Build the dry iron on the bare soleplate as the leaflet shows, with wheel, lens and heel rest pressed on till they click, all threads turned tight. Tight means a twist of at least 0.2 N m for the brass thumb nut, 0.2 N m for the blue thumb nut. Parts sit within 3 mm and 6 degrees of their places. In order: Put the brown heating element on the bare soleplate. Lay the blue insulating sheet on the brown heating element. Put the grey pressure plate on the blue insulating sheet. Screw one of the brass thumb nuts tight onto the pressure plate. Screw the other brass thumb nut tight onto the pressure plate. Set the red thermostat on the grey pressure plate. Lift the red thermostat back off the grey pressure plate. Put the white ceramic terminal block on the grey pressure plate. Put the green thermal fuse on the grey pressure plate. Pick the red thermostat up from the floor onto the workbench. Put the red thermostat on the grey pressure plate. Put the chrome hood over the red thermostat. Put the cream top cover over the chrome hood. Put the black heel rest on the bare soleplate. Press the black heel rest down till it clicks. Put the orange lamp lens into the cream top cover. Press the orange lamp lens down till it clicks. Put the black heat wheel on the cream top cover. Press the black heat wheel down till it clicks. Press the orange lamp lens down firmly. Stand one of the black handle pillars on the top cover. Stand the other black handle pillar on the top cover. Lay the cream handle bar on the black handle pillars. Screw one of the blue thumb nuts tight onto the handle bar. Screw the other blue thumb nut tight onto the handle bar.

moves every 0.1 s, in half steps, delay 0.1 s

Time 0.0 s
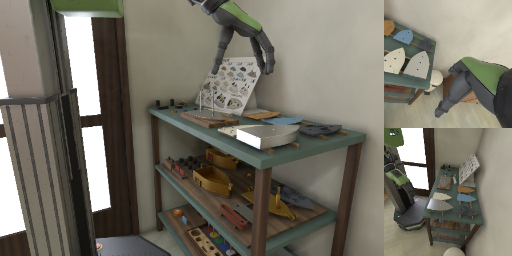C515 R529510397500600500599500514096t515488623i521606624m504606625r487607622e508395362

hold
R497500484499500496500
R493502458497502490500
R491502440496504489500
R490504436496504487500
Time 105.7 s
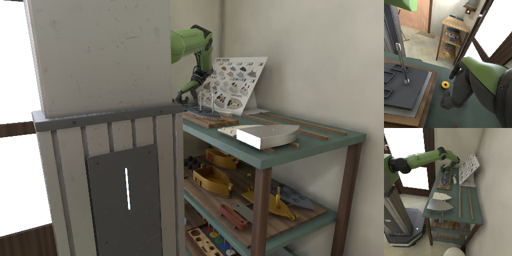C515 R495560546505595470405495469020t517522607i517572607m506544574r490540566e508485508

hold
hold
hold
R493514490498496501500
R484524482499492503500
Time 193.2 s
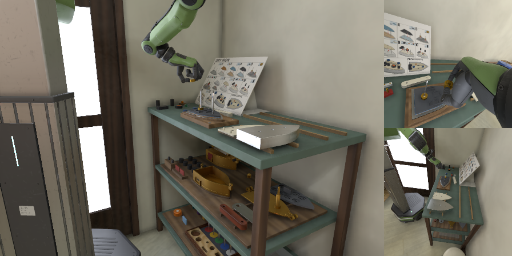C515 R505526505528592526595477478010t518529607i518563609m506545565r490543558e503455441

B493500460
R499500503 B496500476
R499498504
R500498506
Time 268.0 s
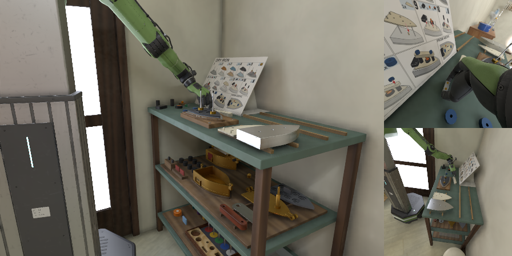C515 R519563570523595521569499428015t515527624i515570625m507544565r490541558e465488515

hold
hold
R500498500
R500488500e500490500
R500472500e500472500
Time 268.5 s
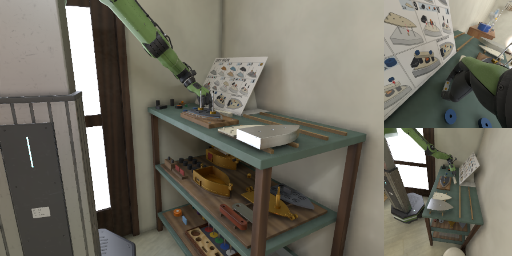C515 R519562569523595520569498428016t515527624i515570625m507545565r490542558e465487515

R499458498e499460498
R499450498e501456497
R499450498e501454497
R499460498500500500500e500458500
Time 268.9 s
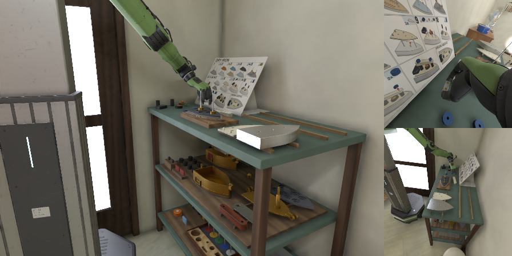C515 R519553570523595520569498428016t515527624i515570625m507545565r490542558e465478515

R499478498e498474501
hold
hold
hold
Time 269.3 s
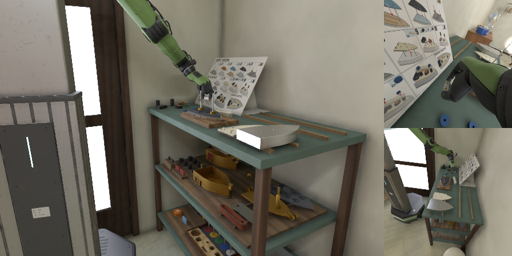C515 R519549569523595520569499428016t515527624i515570625m507545565r490542558e465475515

hold
B500500499
B500500490
B500500473
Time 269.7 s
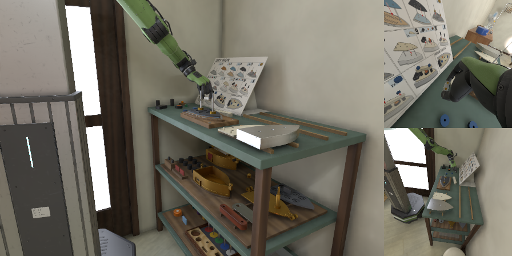C515 R520549568523595520569498427016t515527624i515570625m507545565r490542558e466475514

B500500454
R503500497 B500500442
R503500497 B500500438
B500500442
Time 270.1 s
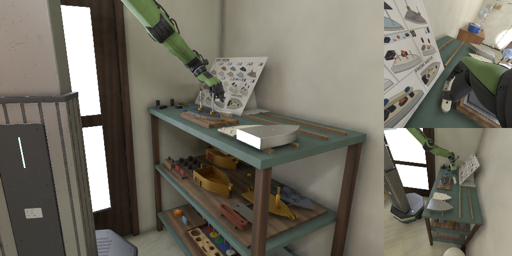C515 R537549544526595516556498417016t515527624i515570625m507545565r490542558e474475500

B500500454
B500500471
R497498503
R497498503
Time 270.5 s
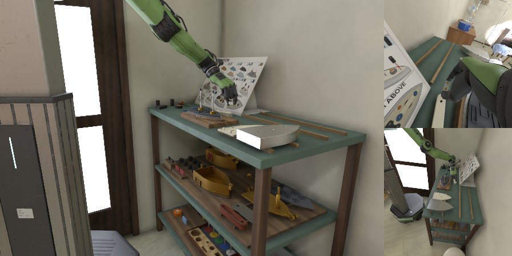C515 R545549529528595514548499412016t515527624i515570625m507545565r490542558e478475491

hold
hold
hold
hold
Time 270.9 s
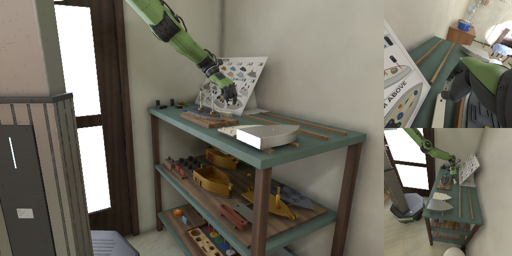C515 R545549530528595514549498413016t515527624i515570625m507545565r490542558e478475491

R491488499499498496500
R481474500498498494500
R472458496497496490500
R463446491496494489500
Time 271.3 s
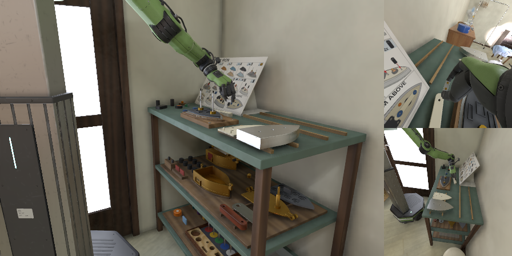C515 R541544530532594513550495414016t515527624i515570625m507545565r490542558e479476485

R451438484496492487500
R439434479498492486500
R428442470502492487500
R416454461505490490500
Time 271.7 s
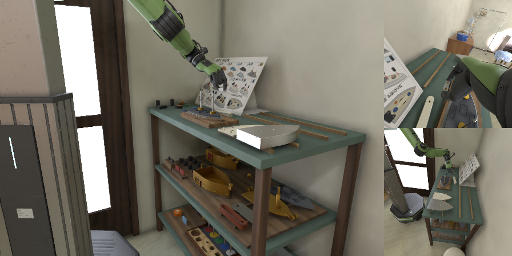C515 R529531525540590514554489417016t515527624i515570625m507545565r490542558e482475469

R410472455506492494500
R410492455509496501500
R423530468507504510500
R442564483502510518500
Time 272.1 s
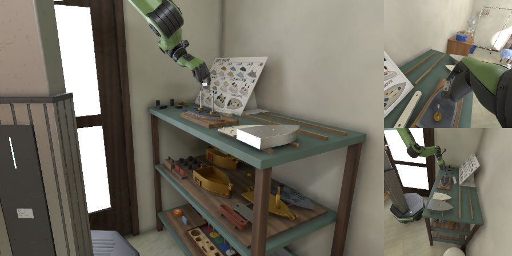C515 R511529516540589521557494418016t515527624i515570625m507545565r490542558e480476456

R468584498498514520500
R489588506495514516500
R500576506495510512500
R503556503497506509500
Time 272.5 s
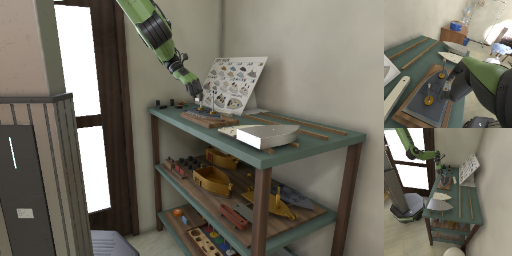C515 R507545516531594515550497413016t515527624i515570625m507545565r490542558e472482459

R503530501
hold
R499500503500500500500
hold
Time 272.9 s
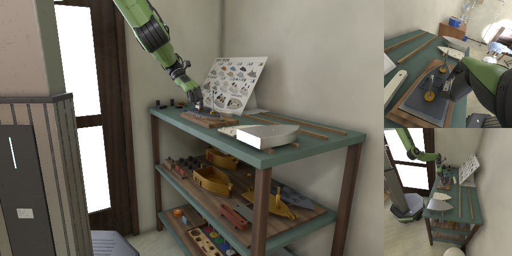C515 R507551516528595514548498412016t515527624i515570625m507545565r490542558e470485463

R500500500
R500506500500502500500
R501510502
R501510502503500501500
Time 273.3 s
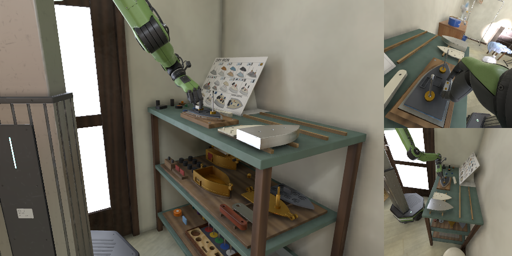C515 R507551516528595513547498412016t515527624i515570625m507545565r490542558e469485463

R500508500
hold
hold
hold
hold
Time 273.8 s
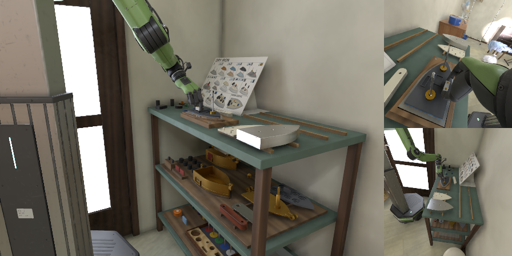C515 R507553516528595514548499412016t515527624i515570625m507545565r490542558e469485464

hold
R499504498
R499506498
R499506498
R500506500498500501500
hold
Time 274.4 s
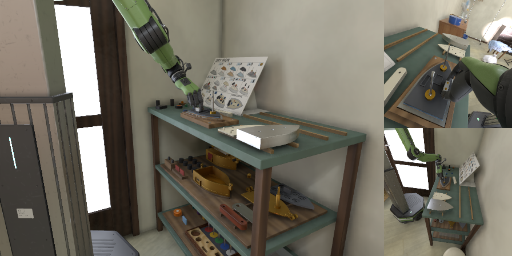C515 R507554516527595514548500412016t515527624i515570625m507545565r490542558e469485464

R498502501500500500500
R498500501
hold
Rt500505499i500496500r500501500
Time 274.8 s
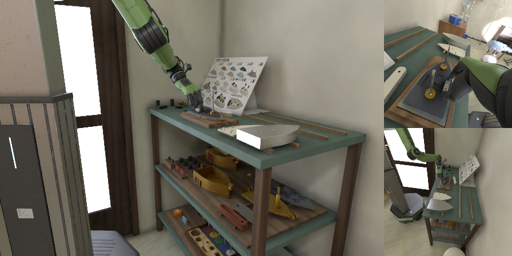C515 R507554516527595514548500412016t515527624i515570625m507545565r490542558e468486464

Rt500502500i500499500r500501500
Rt500499500i500501500r500499500
Rt500498500i500502500r500499500
Rt500497500i500502500
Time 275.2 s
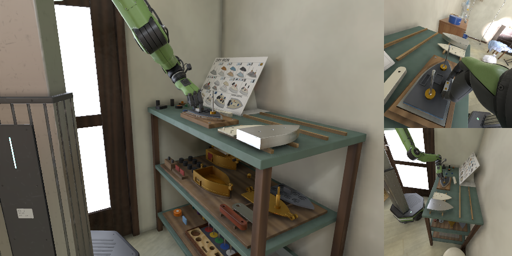C515 R507554516527595514548500412017t515526624i515571625m507545565r490542558e468486464

hold
Rt500496500m500499503r500500502
Rm500499505r500499505
Rm500500506r500499506
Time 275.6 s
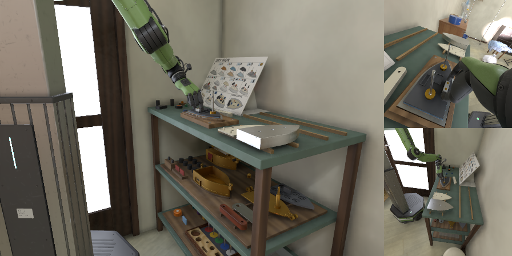C515 R507554516527595514548500412022t515522624i515573625m507544567r490541560e468486464

Rm499500506r500499505
Rr500500503
Rm500499503r500500502
R500498500
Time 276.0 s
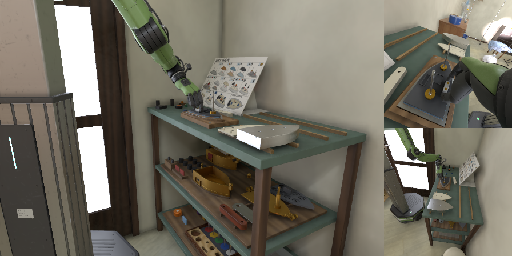C515 R507554516527595514548500412022t515521624i515573625m506544573r490540565e468486464

R500496500m500500501r500500501
R500494500
R500490500499500498500
R498484501
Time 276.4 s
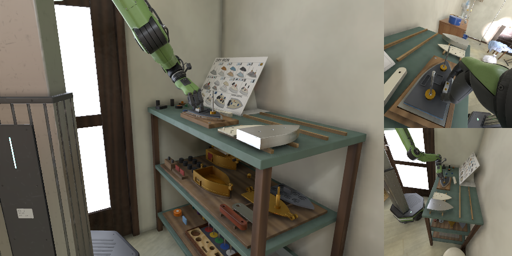C515 R507553516528595514548499412022t515521624i515573625m506543574r490540566e469485464

R487476506
R481472512
R485482511
hold
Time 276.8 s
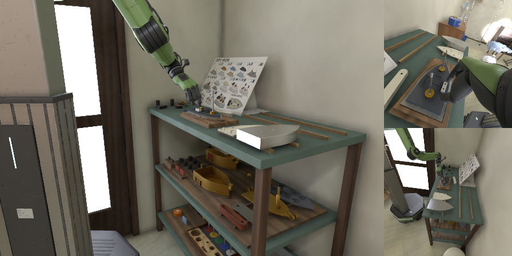C515 R505548518528595514548499412022t515521624i515573625m506543574r490540566e469485464

hold
hold
hold
R504456507496480499500t501504500i500497500
R505414515491458499500t500507500i500492500
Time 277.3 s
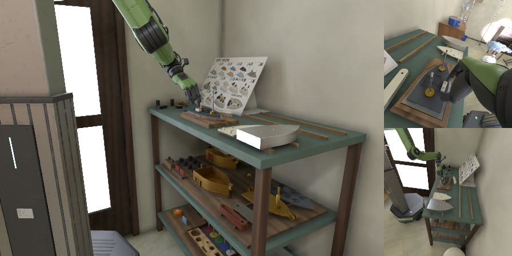C515 R504548518527595514549499413022t515521624i515573625m506543574r490540566e470484463

R501404523489450499500t501515497i501486497m500500499r500500499
R493418530488452502500t500502500i500498500m500500501r500500501
R493440550485456507500t500502501i500498501m500500501r500500501
R498462568485462511500m500500501r500500501
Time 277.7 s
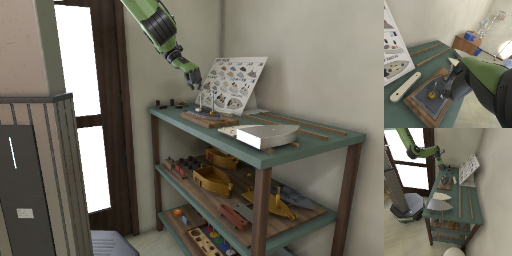C515 R504529524522596515576493436009t515530623i516565624m506543574r490540566e478479461

R501482571487476512500t500501500i500497500
R504496558491488511500t503525491i504475490m500500498r500500498
R502502533496494508500t500501500i500499500m500501500r500500499
hold
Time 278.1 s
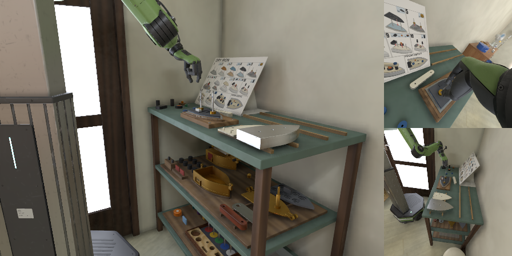C515 R504526537511599509586495449000t516540621i518552622m506543574r490540566e476480472

Rm500500501r500500501
R499498498500500500500i499504501
hold
hold
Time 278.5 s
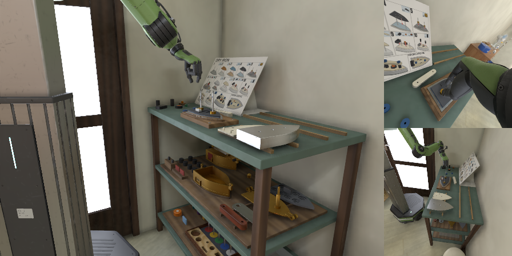C515 R504526537511599509586495450007t515531625i516562626m506544575r490540566e476480472

B500500501
B500500510
B500500527
R499500503 B500500546
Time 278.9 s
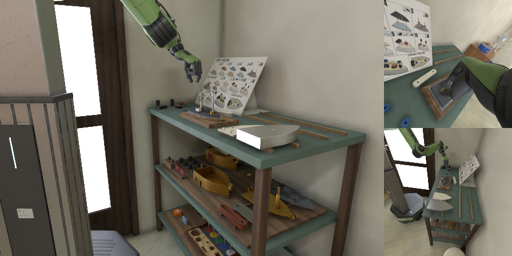C515 R503526538511599509587495450007t515531625i516562626m506544575r490540566e476480472

B500500558
R497500503 B500500562
B500500559
B500500549
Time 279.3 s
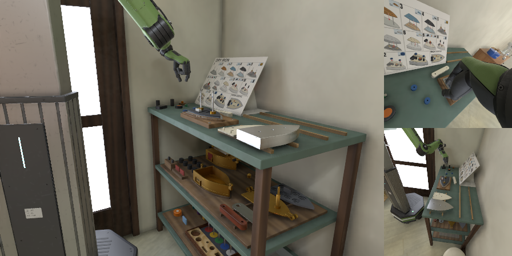C515 R488526557509599511593495465007t515531625i516562626m506544575r490540566e471480487

B500500533
B500500514
R501500497
hold
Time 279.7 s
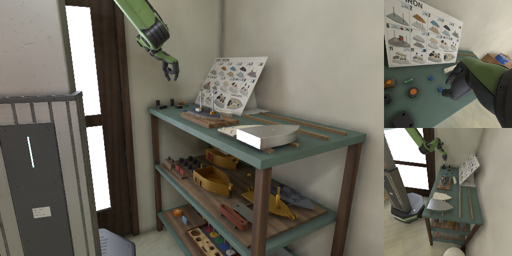C515 R476526568508599511597495475007t515531625i516562626m506544575r490540566e467480497

hold
R500500500
hold
hold
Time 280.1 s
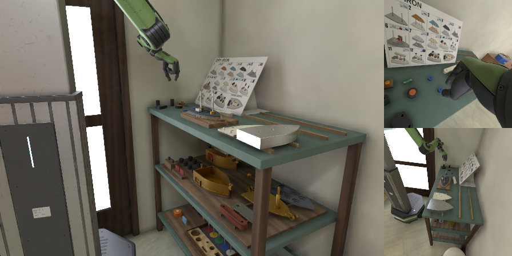C515 R477526567508599512597495474007t515531625i516562626m506544575r490540566e467480496

R510516518496482501500
R522532535494464502500
R524540543494456502500
R523540545494456502500
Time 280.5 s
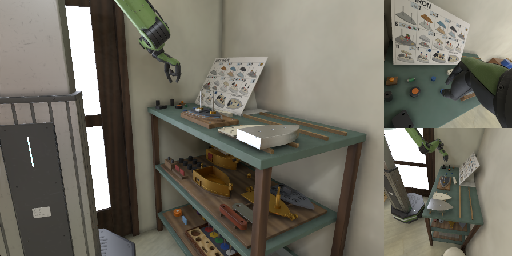C515 R479529571506599510599496487007t515531625i516562626m506544575r490540566e468480497

R523540545494456502500
R520542544494456500500
R518542543494456500500
R518542543496456499500
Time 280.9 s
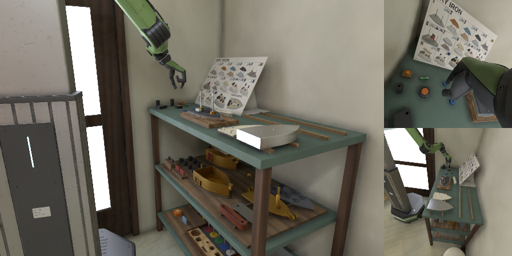C515 R484539581502600505597497523007t515531625i516562626m506544575r490540566e467480499

R516544543497456497500
R515544541497456497500
R512540538496458495500
R508536533498464494500
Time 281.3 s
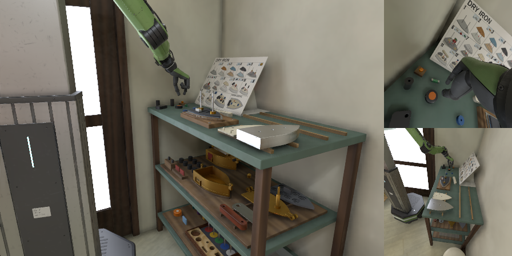C515 R488548589502600503587497550007t515531625i516562626m506544575r490540566e465481503

R507530527499470496500
R504522520501478496500
R501512510501488497500
hold
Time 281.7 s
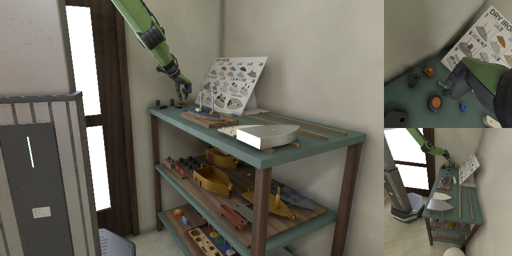C515 R489555595505600502572495569007t515531625i516562626m506544575r490540566e461481508

hold
R502498499500500500500
R503500501
R513510508
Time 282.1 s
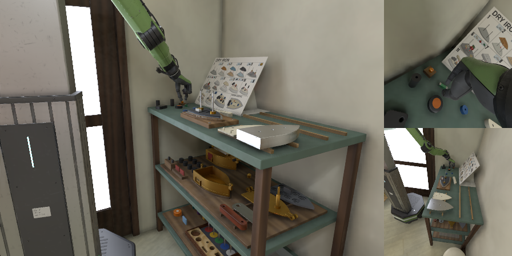C515 R489555595506600502572494569007t515531625i516562626m506544575r490540566e461481508

R521520514
R521522514498500501500
R516520510
R508516504
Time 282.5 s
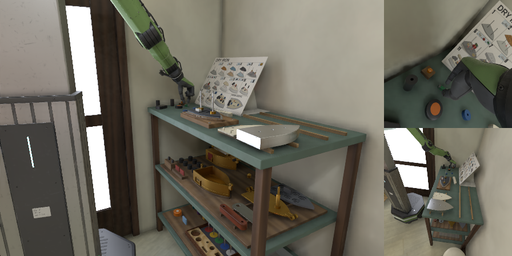C515 R493560598505600501572495569007t515531625i516562626m506544575r490540566e458479515

R502516499501500502500
R500512500
R500508500
R500508500500498500500
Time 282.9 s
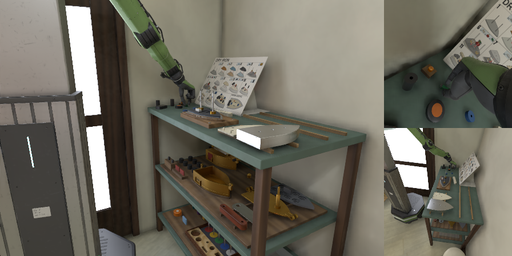C515 R494562598504600501572496569007t515531625i516562626m506544575r490540566e456479518

R500506500
hold
R500500500
Rt500505500i500496500
Rt500506500i500495500
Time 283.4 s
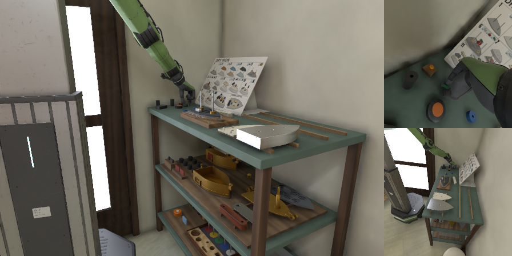C515 R494563598504600501571496570007t515531625i516562626m506544575r490540566e456479519

Rt500506500i500494500
Rt500506500i501494500
Rt500505500i501494500
Rt500504498i501496498m500500499r500500499
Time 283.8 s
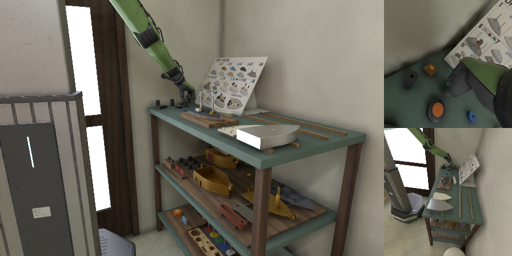C515 R494563598504600502571496570000t515537625i516557627m506544574r490540566e456479519

Rt501508497i501492497m500500497r500500497
hold
Rt501510497i501491497m500500497r500500497
Rm500500497r500500497
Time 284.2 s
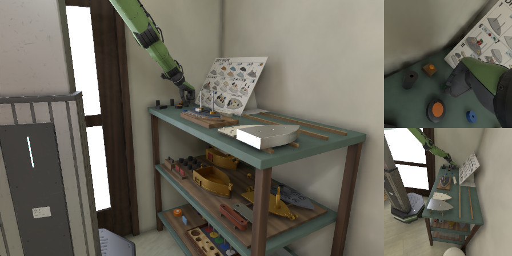C515 R494563598504600501571496570000t515537625i516556626m506544571r490540563e456479519

Rm500500497
Rm500500497r500500497
hold
Rm500500497r500501497
R500498500
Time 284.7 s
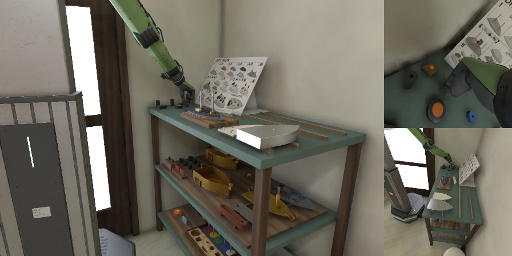C515 R494563598504600501571496570000t515537625i516556626m506544568r490540559e456479519

R500496500
R500492500m500501498r500501499
R498488501
R497486499499502498500
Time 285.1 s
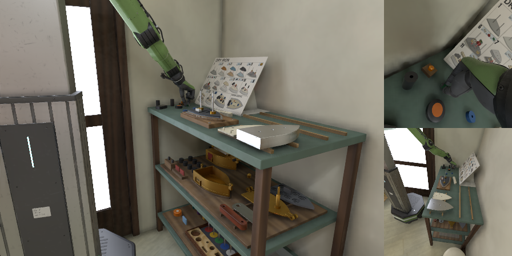C515 R494562598504600502571496570000t515537625i516556626m506545565r490542557e457479517

R499482498
R500474500499506498500
R496466501502508499500
R485456498503500497500
